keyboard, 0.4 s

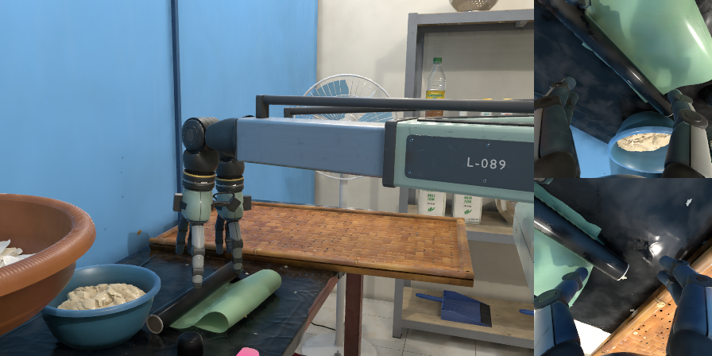R -79 369 1056, 0 100 2, -30 -2 96, 100, tips 0 -59 146, 12 58 147, -12 58 147. L -143 332 915, -12 99 5, 29 8 -95, 126, tips 0 74 145, 12 -73 147, -12 -73 147. Camera 415, 0 18 98, 100 0 0

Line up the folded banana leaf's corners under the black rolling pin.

R> x1 L> a42 r25 s45 i2 q13
